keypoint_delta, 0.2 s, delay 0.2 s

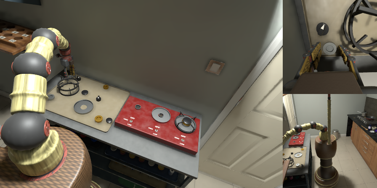R -468 880 1072, 0 100 1, -32 1 -95, 59. Base. Camera 912, 10 68 73, 99 -14 0

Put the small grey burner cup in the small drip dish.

R500502499492499476508499526 B500500500
